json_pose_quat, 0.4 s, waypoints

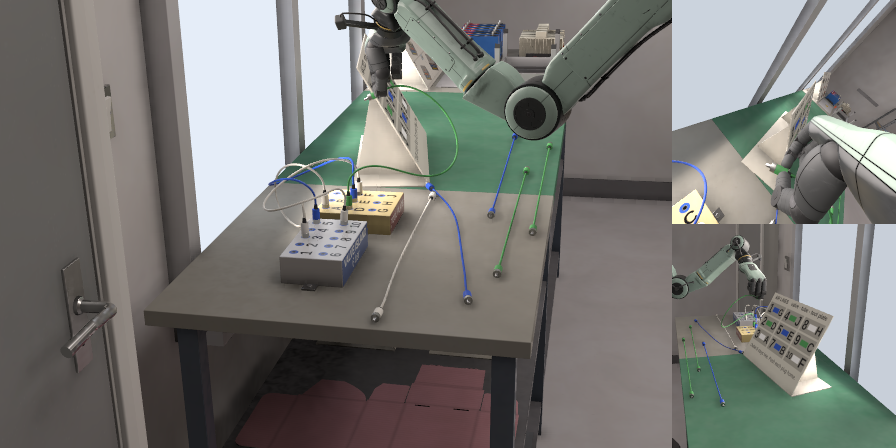R 651 -258 221, 0 -1 -100, 26 -97 1, 0, tips 23 42 128, 24 67 131, 8 54 76, -13 52 67. Base. Camera 274 1637 673, 23 -91 -35, -97 -23 -4
{"arm": {"position": [0.651, -0.258, 0.221], "rotation": [0.006, 0.991, 0.131, 0.000], "gripper": 0.000, "thumb": [0.023, 0.042, 0.128], "index": [0.024, 0.067, 0.131], "middle": [0.008, 0.054, 0.076], "ring": [-0.013, 0.052, 0.067]}, "base": [0.000, 0.000, 0.000]}

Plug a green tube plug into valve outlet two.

{"arm": {"position": [0.713, -0.200, 0.270], "rotation": [0.036, 0.929, 0.357, -0.086], "thumb": [0.027, 0.059, 0.119], "index": [0.028, 0.050, 0.120], "middle": [0.008, 0.053, 0.076], "ring": [-0.013, 0.052, 0.068]}}
